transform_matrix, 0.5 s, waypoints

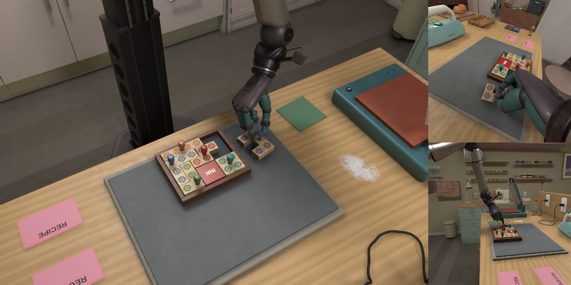R 572 -58 67, 43 -5 -90, -11 -99 0, 3, tips 15 33 124, 16 59 126, 6 44 69, -10 41 61, -21 40 55. Camera 968 -542 767, -49 42 -77, 65 76 0
matrix: 0.895 -0.115 0.431 0.572 -0.104 -0.993 -0.050 -0.058 0.434 0.000 -0.901 0.067; gripper: 0.003; thumb: 0.015 0.033 0.124; index: 0.016 0.059 0.126; middle: 0.006 0.044 0.069; ring: -0.010 0.041 0.061; little: -0.021 0.040 0.055

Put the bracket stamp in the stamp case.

matrix: 0.895 -0.115 0.431 0.571 -0.103 -0.993 -0.050 -0.058 0.434 0.000 -0.901 0.084; gripper: 0.000; thumb: 0.016 0.043 0.121; index: 0.018 0.050 0.123; middle: 0.006 0.044 0.066; ring: -0.010 0.041 0.058; little: -0.021 0.040 0.053
